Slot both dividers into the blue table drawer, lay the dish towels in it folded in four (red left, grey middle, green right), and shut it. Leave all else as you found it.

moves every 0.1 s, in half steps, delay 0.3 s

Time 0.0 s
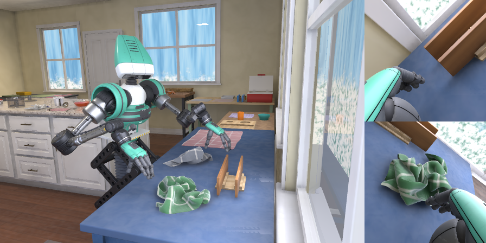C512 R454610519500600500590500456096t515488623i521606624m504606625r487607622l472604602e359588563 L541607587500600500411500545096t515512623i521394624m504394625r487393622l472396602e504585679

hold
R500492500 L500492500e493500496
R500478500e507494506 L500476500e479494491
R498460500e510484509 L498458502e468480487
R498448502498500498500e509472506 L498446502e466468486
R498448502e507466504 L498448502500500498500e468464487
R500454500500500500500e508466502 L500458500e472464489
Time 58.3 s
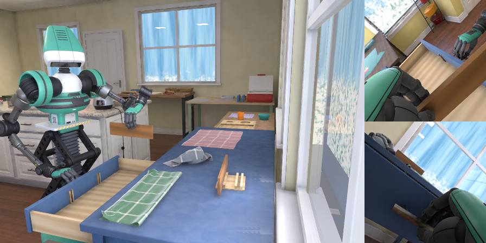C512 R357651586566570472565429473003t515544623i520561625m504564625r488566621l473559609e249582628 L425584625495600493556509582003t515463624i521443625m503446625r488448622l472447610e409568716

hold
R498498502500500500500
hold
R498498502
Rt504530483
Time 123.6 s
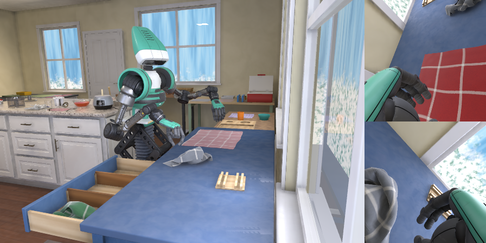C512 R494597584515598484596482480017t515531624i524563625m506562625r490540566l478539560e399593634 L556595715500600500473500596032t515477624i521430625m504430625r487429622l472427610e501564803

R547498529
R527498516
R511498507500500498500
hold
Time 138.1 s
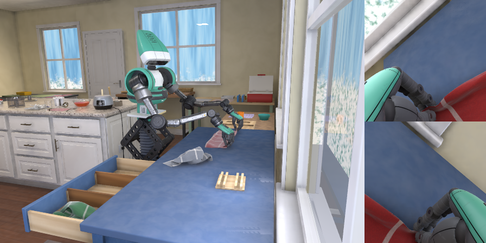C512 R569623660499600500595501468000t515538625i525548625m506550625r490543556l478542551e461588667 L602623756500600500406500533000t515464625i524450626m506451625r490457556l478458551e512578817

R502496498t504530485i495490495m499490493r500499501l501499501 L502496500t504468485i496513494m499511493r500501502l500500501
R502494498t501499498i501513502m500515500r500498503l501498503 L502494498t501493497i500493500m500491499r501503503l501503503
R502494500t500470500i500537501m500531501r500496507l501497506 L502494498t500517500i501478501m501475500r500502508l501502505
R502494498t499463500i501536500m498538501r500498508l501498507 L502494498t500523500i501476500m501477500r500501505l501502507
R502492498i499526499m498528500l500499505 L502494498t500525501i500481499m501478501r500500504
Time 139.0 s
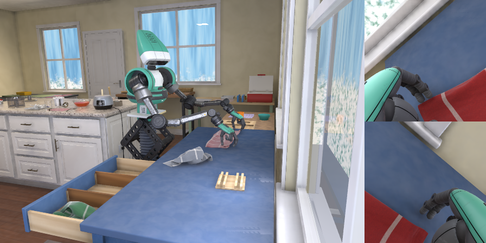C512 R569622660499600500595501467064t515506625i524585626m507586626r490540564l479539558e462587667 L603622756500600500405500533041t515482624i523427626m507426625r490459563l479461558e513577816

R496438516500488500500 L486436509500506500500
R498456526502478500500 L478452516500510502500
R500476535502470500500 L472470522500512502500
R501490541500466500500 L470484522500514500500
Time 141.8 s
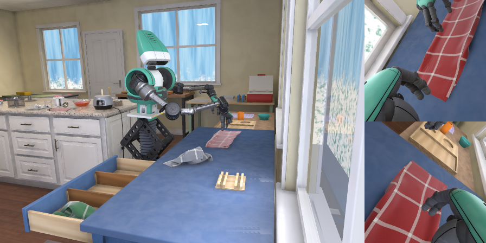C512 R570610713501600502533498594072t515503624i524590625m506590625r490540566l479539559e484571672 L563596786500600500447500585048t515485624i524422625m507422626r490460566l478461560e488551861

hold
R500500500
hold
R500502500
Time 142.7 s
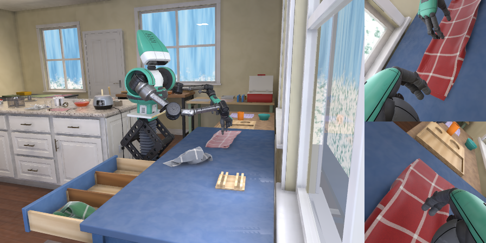C512 R570616713500600502532498595072t515503624i524590625m506590625r490540566l479539559e484571673 L562596786500600500448500585048t515485624i524422625m507422626r490460566l478461560e488551861

R502528498
R502518498
R502510500
R500508500
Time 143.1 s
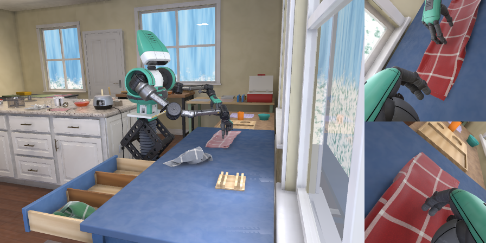C512 R571623713500600502533498594072t515503624i524590625m506590625r490540566l479539559e484572675 L562596786500600500448500585048t515485624i524422625m507422626r490460566l478461560e488551861

hold
R498506498t499502500
hold
Rt499503500
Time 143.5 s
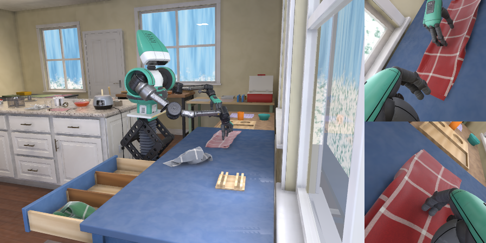C512 R572625713500600501533499594073t516502624i524590625m506590625r490540566l479539559e485571676 L562595786500600500448500585048t515485624i524422625m507422626r490460566l478461560e488551861

hold
Rt498503501
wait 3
Rt499503500i500497500m500497500
Ri500495500m500495500
hold
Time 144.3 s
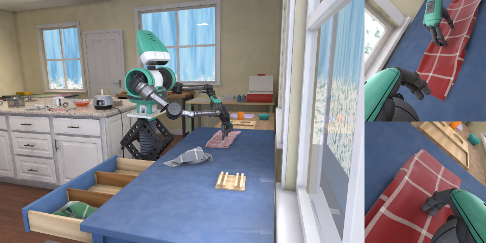C512 R572624713500600501533499594073t515503625i524590625m506590625r490540566l479539559e484571676 L562596786500600500448500585048t515485624i524422625m507422626r490460566l478461560e488551861

Rt499504500i500495500m500495500
Ri500495500m500495500
Rt499505500i500495500m500495500
Ri500495500m500495500
Rt499505500i500495500m500495500
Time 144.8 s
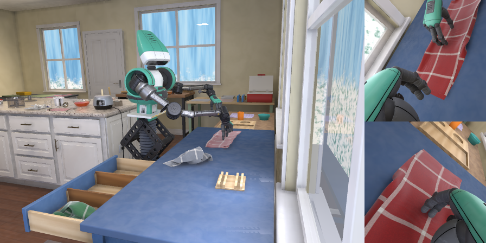C512 R572624713500600501533499594068t516503625i524585625m506586625r490540566l479539559e484571676 L562596786500600500448500585048t515485624i524422625m507422626r490460566l478461560e488551861

Rt500506500i500495500m500495500
Ri500495500m500495500
Rt500506500i500495500m500495500
Rt500506500i500495500m500495500
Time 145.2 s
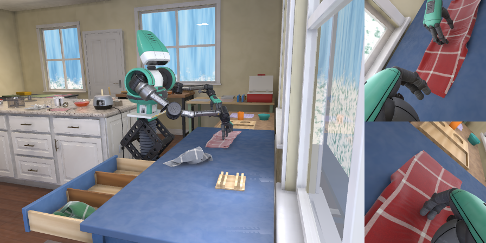C512 R572624713500600501533499594060t515504624i524578625m506580625r490540566l479539559e484571676 L562596786500600500448500585048t515485624i524422625m507422626r490460566l478461560e488551861

Rt500507500i500495500m500495500
Ri500495500m500495500
Rt500507500i500494500m500495500
Rt500507500i500494500m500495500
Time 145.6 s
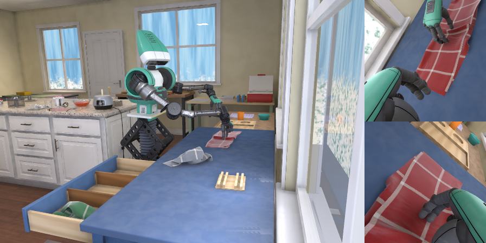C512 R572624713500600501533499594053t515506624i524573625m506575625r490540566l479539559e484571676 L562596786500600500448500585048t515485624i524422625m507422626r490460566l478461560e488551861

Rt500507500i500494500m500495500
Rt500507500i500494500m500495500
Rt500507500i500494500m500495500
Rt500507500i500494500m500495500
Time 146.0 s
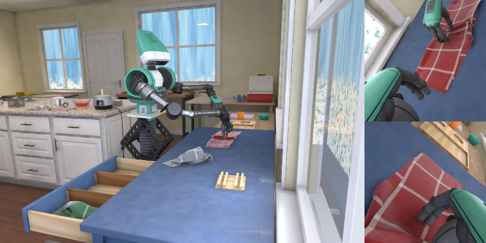C512 R572624713501600501533499594044t515509624i524567626m506569625r490540566l479539559e484571676 L562596786500600500448500585048t515485624i524422625m507422626r490460566l478461560e488551861

Rt500507500i500493499m500495500
Rt500507500i500493499m500495500
Rt500507500i499493499m500495500
Rt500507500m500495500
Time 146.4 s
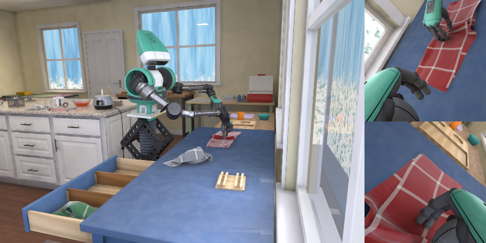C512 R572624713501600501533499594034t515514624i524561626m506563625r490540566l479539559e484571676 L562596786500600500448500585048t515485624i524422625m507422626r490460566l478461560e488551861

Rt500508500i500495500m500495500
Rt500508500i500496500m500495500
Rt500509500i500495500m500495500
Rt500509500i500495499m500494500
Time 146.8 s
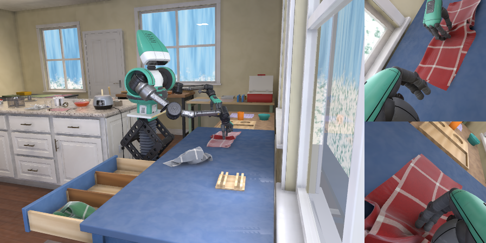C512 R572624713501600501533499594024t515517624i524554625m506557625r490540566l479539559e484571676 L562595786500600500448500585048t515485624i524422625m507422626r490460566l478461560e488551861

Rt500510499m500494499
Rt500506499i500499500m500499499
Rt501513498i498496499m500496498r500500499
Rt502519495i497493497m499493496r500500497l501501498
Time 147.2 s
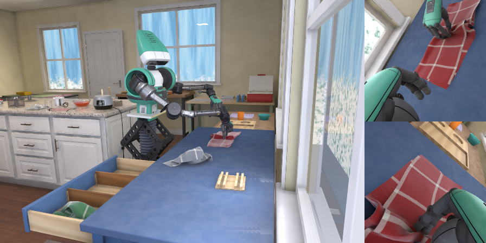C512 R572624713501600501533499594013t515522625i524549625m506552626r490540566l479539559e484571676 L562596786500600500448500585048t515485624i524422625m507422626r490460566l478461560e488551861

Rt503526493i496490496m499489495
Rr500500497l501500497
Rt503524493i497491496m498490495r500500497l501500498
Rt503524492m497490495l500500498
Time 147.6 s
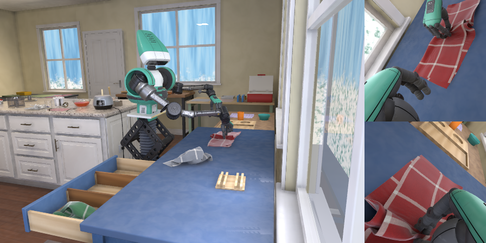C512 R572624713501600501533499594005t514528624i523546624m506549625r490540565l479539559e484571676 L562596786500600500448500585048t515485624i524422625m507422626r490460566l478461560e488551861

Rt503525492m497489495r500500497l500500498
Rl500500498
Rr500501497l500501498
R500498500500500500500m498489494l500501498
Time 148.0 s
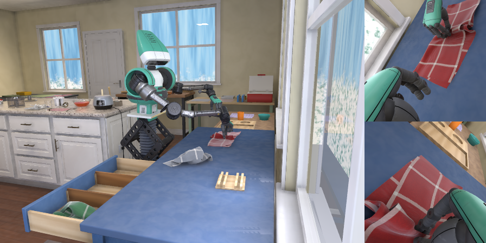C512 R572624713501600501533498594002t515529625i523545624m508547625r490540561l479539556e484571676 L562596786500600500448500585048t515485624i524422625m507422626r490460566l478461560e488551861

R500482498r500501498l500501498
R498466498r500501498l500501498
R498450498
R498440500r499501499l500501499
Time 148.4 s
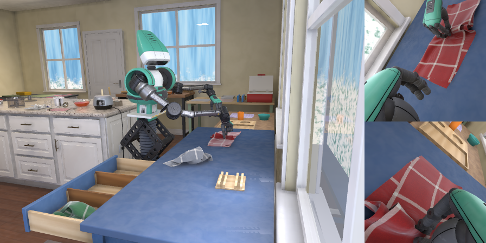C512 R572624713501600501533498594002t515529625i523545624m506547626r490541558l479540553e484572676 L562596786500600500448500585048t515485624i524422625m507422626r490460566l478461560e488551861

R500428500502500500500r499501499
R500418500
R500406498504500501500r500501499
R500400498504500499500
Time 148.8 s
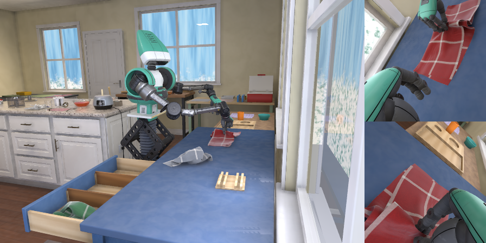C512 R571613713501600502533498594001t515530625i523545624m508547626r490542556l478542551e485570673 L562596786500600500448500585048t515485624i524422625m507422626r490460566l478461560e488551861

R500396498
R498396498502500500500
R494398488504500499500e516460477
R487406477504502499500e503460458
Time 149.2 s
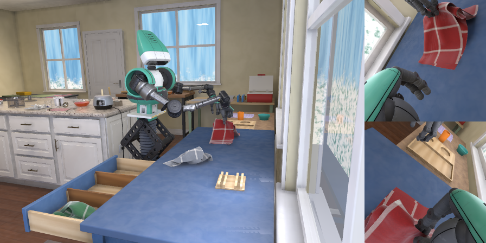C512 R572593713502600504533496594001t515530625i523545624m508547626r490543556l478542551e487565670 L562596786500600500448500585048t515485624i524422625m507422626r490460566l478461560e488551861

R471430456504514499500e479484440
R459456437505526497500e456516433
R448482423507532497500e435536432
R443496415505534497500
